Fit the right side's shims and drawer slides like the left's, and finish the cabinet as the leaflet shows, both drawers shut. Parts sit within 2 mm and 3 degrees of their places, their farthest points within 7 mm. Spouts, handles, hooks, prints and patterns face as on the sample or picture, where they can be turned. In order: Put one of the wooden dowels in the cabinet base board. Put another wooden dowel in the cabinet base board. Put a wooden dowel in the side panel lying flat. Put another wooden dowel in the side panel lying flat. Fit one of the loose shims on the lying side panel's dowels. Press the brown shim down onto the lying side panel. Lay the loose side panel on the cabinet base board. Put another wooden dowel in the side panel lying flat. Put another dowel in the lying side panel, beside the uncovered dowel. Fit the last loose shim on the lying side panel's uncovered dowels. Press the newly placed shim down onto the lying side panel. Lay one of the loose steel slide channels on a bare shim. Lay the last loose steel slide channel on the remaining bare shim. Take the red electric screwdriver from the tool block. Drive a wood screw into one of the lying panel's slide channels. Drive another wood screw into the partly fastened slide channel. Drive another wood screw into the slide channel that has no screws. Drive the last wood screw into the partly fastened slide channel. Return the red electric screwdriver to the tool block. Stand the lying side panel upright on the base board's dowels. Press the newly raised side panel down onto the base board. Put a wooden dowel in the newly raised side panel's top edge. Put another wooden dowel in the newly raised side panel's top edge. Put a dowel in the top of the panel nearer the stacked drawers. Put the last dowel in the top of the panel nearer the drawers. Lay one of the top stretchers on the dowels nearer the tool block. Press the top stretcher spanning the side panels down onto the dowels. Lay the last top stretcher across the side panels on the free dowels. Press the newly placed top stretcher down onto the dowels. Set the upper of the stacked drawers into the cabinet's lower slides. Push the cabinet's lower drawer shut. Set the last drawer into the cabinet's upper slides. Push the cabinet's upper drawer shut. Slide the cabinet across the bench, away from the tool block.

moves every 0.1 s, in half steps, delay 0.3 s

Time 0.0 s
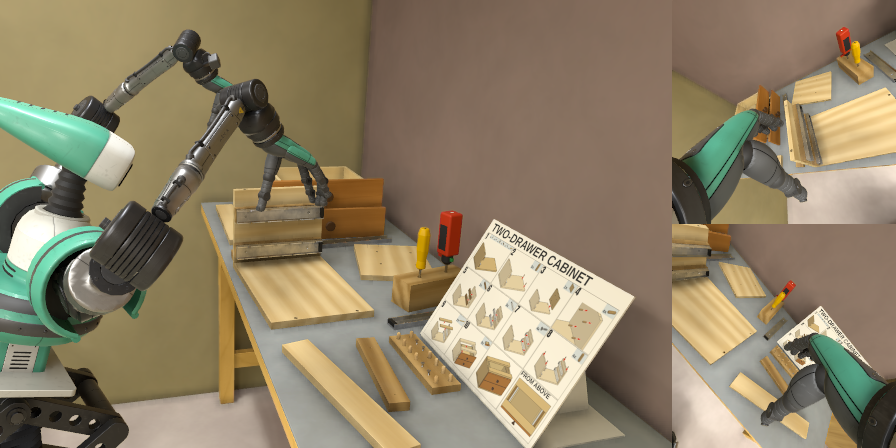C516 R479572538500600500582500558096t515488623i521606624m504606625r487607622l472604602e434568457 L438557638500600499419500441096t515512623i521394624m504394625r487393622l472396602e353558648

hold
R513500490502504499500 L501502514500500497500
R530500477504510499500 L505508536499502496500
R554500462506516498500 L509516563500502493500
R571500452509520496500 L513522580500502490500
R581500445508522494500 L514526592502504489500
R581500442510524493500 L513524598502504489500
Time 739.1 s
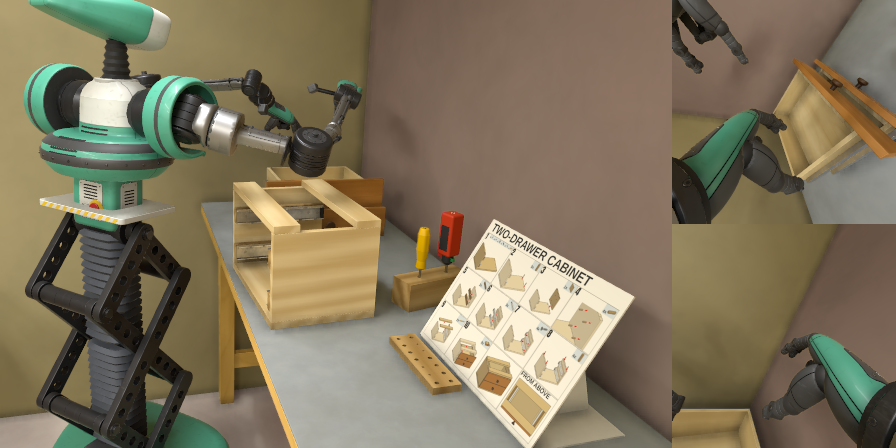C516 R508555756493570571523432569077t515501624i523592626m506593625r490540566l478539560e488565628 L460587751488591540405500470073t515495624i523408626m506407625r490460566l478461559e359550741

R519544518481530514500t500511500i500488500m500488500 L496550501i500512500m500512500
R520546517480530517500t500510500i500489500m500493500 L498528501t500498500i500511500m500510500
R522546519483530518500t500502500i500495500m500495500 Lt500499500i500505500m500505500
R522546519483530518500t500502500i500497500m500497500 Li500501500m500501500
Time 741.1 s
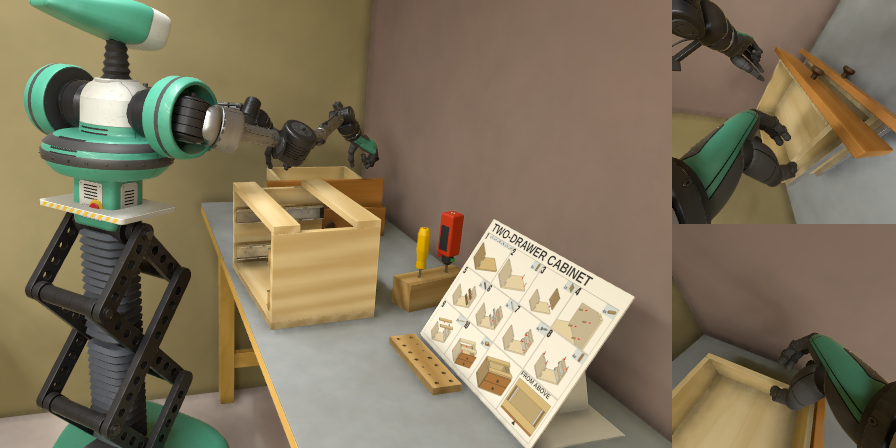C516 R527601771488590541596501528034t515522624i523572625m506571625r490541566l479539560e476568666 L460601752488591540405500470034t515477624i523429625m506428626r490460566l479461560e358556742

hold
hold
R498498501
L498498501
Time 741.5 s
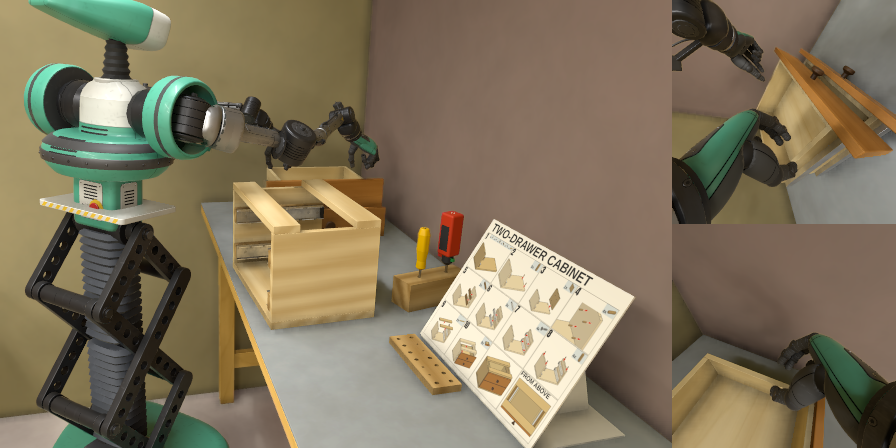C516 R527600771488590541596500528034t515522624i523572625m506571625r490541566l479539560e476568666 L460601752488591540405500470034t515477624i523429625m506428626r490460566l479461560e358556742

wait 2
L499500498
hold
R500508500 L499510498
R500524500 L500526500
R502538499 L502538499
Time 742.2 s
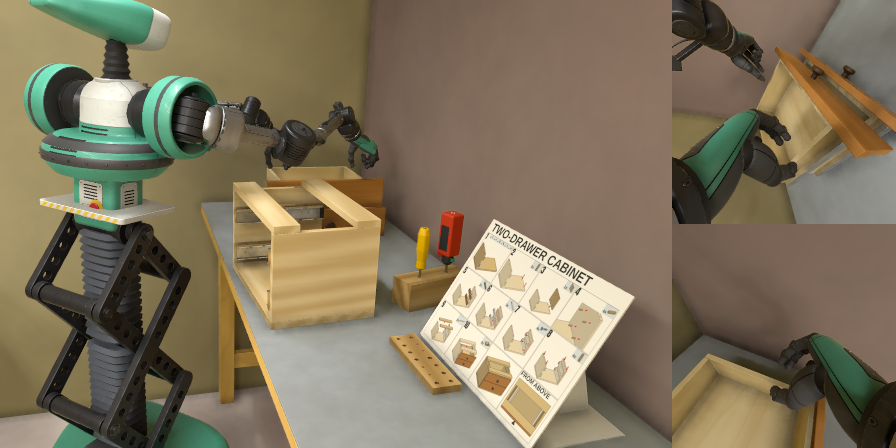C516 R527600771488590541596500528034t515522624i523572625m506571625r490541566l479539560e476568666 L460601752488591540405500470034t515477624i523429625m506428626r490460566l479461560e358556742

R502542499 L502542499
R502540499 L500540500
R499534498 L500536500500498500500
R499528498500500497500 L499528498
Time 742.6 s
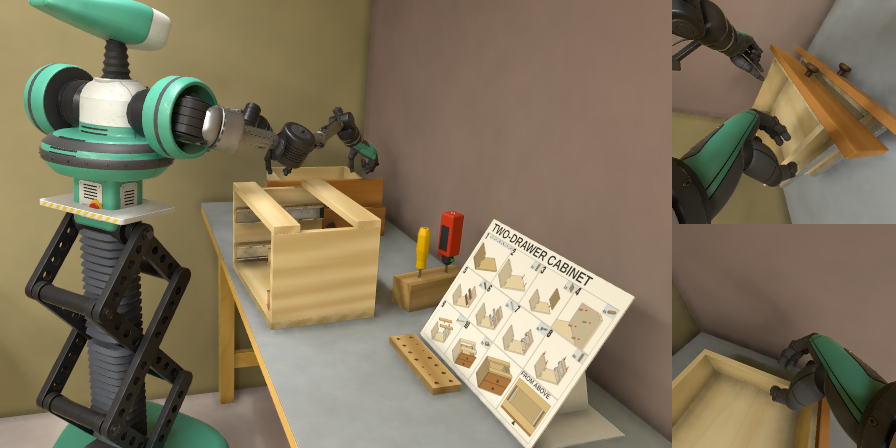C516 R527607771488590541596500528034t515522624i523572625m506571625r490541566l479539560e475571666 L460608752487591540405500470034t515477624i523429625m506428626r490460566l479461560e358560741

R499522498 L499522498
R500514500 L499512498
hold
hold
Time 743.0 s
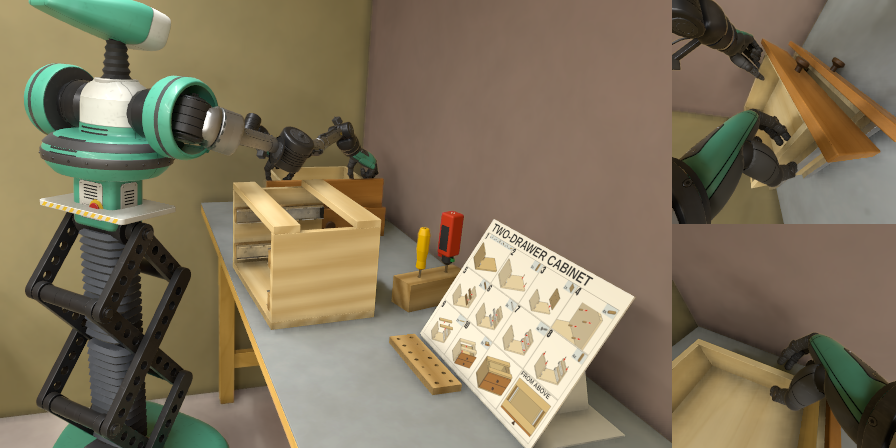C516 R527613771489591541596499528034t515522624i523572625m506571625r490541566l479539560e474573666 L460615752487591540405500469034t515477624i523429625m506428626r490460566l479461560e359563740

L500500500
hold
Rt500506500i500495500m500495500 Lt500495500i500505500m500506500
hold
Rt500505500i500495500m500495500 Lt500495500i500505500m500506500
Rt500505500i500495500m500495500 Lt500496500i500505500m500506500
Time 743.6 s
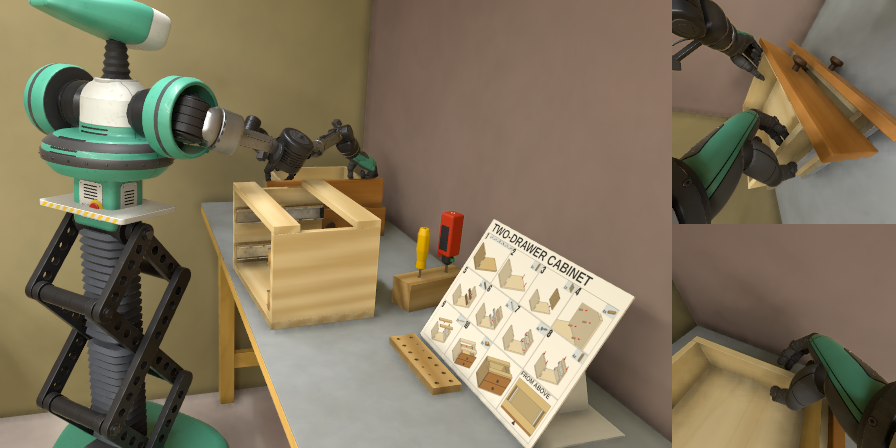C516 R527614771489591541596499528029t515525625i523569625m506568625r490541566l479539560e474574666 L460615752487591540405500469029t515475624i524431625m506431626r490460566l479461560e359563740

Rt500504500i500495500m500495500 Lt500496500i500505500m500506500
Rt500504500i500495500m500495500 Lt500496500i500505500m500506500
Rt500505500i500495500m500495500 Lt500496500i500505500m500506500
Ri500495500m500495500 Lt500496500i500505500m500506500
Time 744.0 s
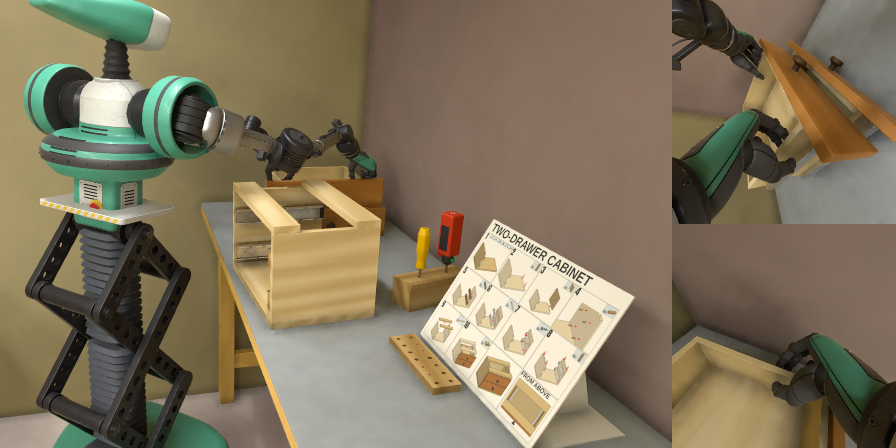C516 R527614771489591541596499528018t515530625i523563625m506563625r490541566l479539560e474574666 L460615752487591540405500469018t515470624i524437625m506438626r490460566l479461560e359563740

Rt499505500i500495500m500495500 Lt500496500i500505500m500501499
Rt499505500i500494500m500499500 Lt500496500
Rt500502499i500499499m500499499 Lt500495500i500500499
Rt501513495i499494497m500494497r500500498l500501499 Lt500495498i499504498m500505498
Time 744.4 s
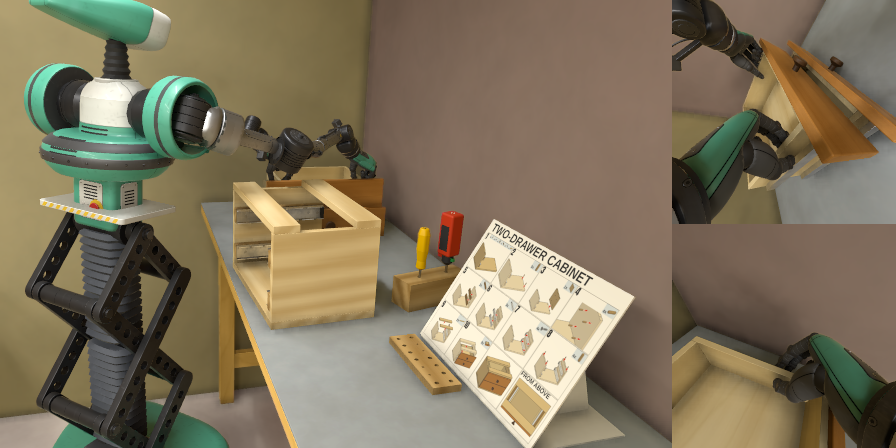C516 R528614771489591541596499528008t515535625i524558626m506557626r490541566l479539560e474574666 L460615752487591540405500469009t515466624i524442626m506442626r490460566l479461560e359563740

Rt503524490i497489495m499488494r500500497l500500497 Lt502484494i498511496m499511496r500500497l500500498
Rt504530486i497484493m499485492r500500497 Lt503474488i497516494m499516493l501500497
Rr500500497l501500497 Lt503472487i497517493m499516492r500500497
R499498498i497485494r500500497 Lr500500497l501499497
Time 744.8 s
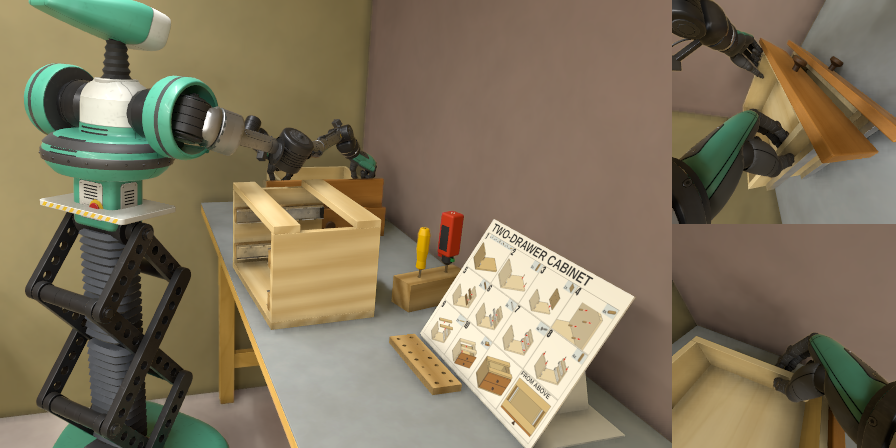C516 R528614771489591541596499528005t515537624i523557625m506557625r490540564l479539558e474574666 L460615752487591540405500469005t515463624i524443625m506443625r490460565l479461559e359563740

Rr500500497l501501498 Lr500500497
Rr500500497l500500498 Lr500500497l500500498
Lr500500497l500500498
R500490500r500501497l500500498 L499492498
